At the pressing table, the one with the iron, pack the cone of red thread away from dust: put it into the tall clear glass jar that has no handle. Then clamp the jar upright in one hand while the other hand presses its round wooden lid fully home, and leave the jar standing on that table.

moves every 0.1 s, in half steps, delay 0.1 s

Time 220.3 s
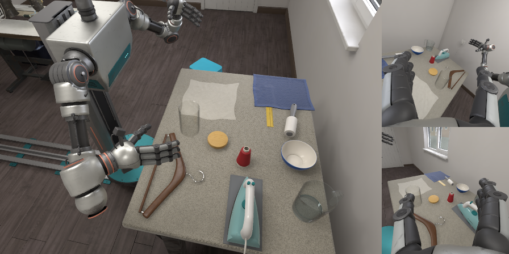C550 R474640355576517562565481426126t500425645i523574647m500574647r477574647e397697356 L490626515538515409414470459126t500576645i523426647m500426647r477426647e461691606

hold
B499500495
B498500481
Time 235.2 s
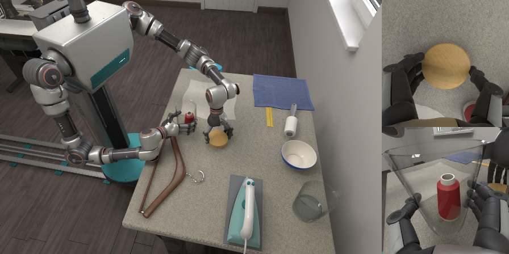C550 R490718444570521568570500429093t500441645i523550646m500551646r477551646e369722399 L528726424508597479407500464092t500557645i523452647m500447646r477452647e503676517

L497412502500524500500e517466500
L497402502500528500500e516462495
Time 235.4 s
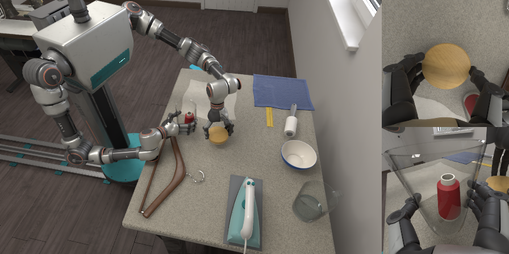C550 R490718444570521568570500429093t500441645i523550646m500551646r477551646e369722399 L528716424506597478404500473092t500557645i523452647m500447647r477452647e505672517

L497402502501528502500
L492402503501528502500
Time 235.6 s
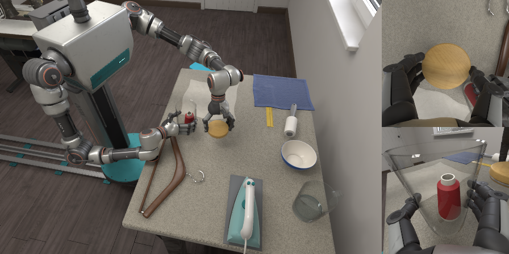C550 R490718444570521568570500429093t500441645i523550646m500551646r477551646e369722399 L527707424505597477402500481092t500557645i523452647m500447647r477452647e506670517

L486406508500530500500
L475418516500532500500
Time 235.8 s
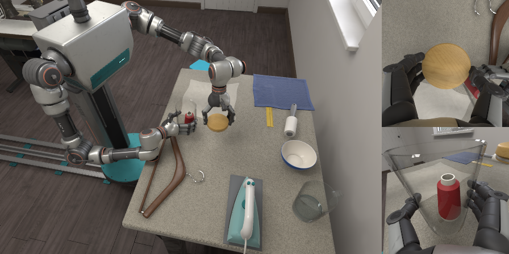C550 R490718444570521568570500429093t500441645i523550646m500551646r477551646e369722400 L525694425501597477400500495092t500557645i523452647m500447647r477452647e509662517

L462432523501532502500
L448452528501534502500
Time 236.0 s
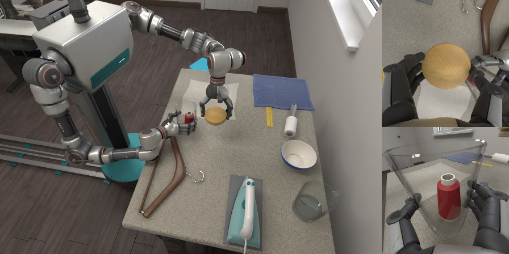C550 R490718444570521568570500429093t500441645i523550646m500551646r477551646e369722400 L521686428498597477400500508092t500557645i523452647m500448647r477452647e510659518

L439470535500534500500e512484531
L429486542500534500500e516476543
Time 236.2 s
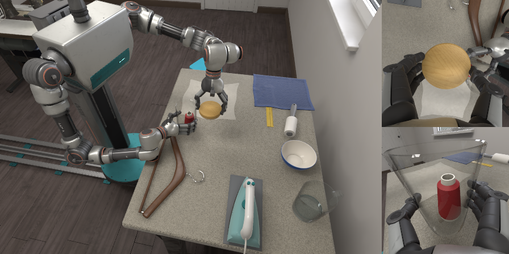C550 R490718444570521569570500429093t500441645i523550646m500551646r477551646e369722400 L516683431496597478402500518092t500557645i523452647m500448647r477452647e511658519

L421494545501534502500e511488542
L419500545502534503500e507494537
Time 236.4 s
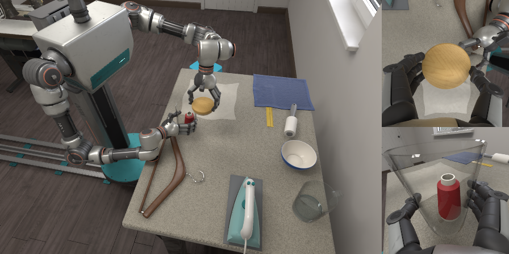C550 R490718444570521568570500429093t500441645i523550646m500551646r477551646e369722399 L506681437493597478406501534092t500557645i523452647m500448647r477452647e513655527

L423504544502532503500e508490534
L440516534501522502500e503502528
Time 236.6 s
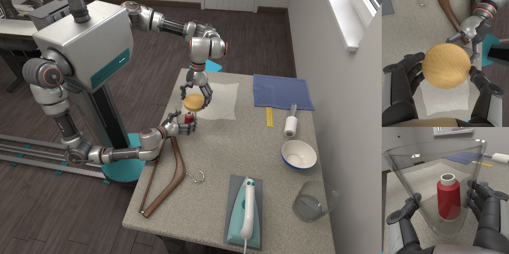C550 R490718444570521569570500429093t500441645i523550646m500551646r477551646e369722399 L499681441491598480410501543092t500557645i523452647m500448647r477452647e513655529

L461526521500512503500
L478528511
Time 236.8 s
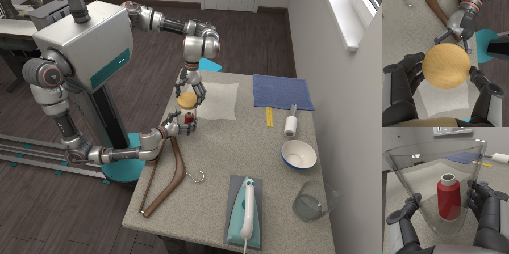C550 R490718444570521568570500429093t500441645i523550646m500551646r477551646e369722399 L493683444490597480413501549092t500557645i523452647m500448647r477452647e514655532

L489522505
L494510502
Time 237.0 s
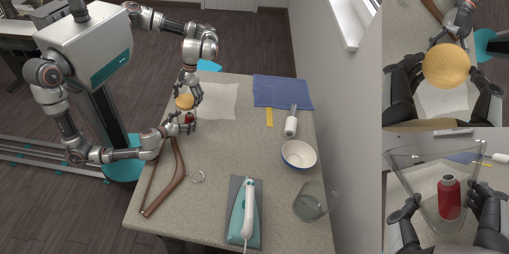C550 R490718444570521568570500429093t500441645i523550646m500551646r477551646e368722400 L491687445489597480413500550092t500557645i523452647m500448647r477452647e513657534

hold
hold
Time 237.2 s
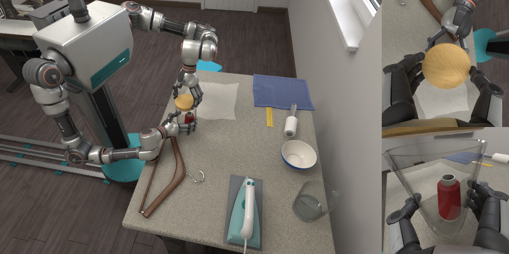C550 R490718444570521568570500429093t500441645i523550646m500551646r477551646e368722400 L491687446488597480413500550092t500557645i523452647m500448647r477452647e513658534

hold
L502506499
L502512499
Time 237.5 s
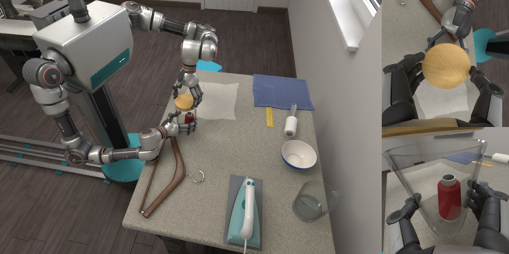C550 R490718444570521568570500429093t500441645i523550646m500551646r477551646e368722400 L491688445488597480413500550092t500557645i523452647m500448647r477452647e513658534

L502516499
L500516500
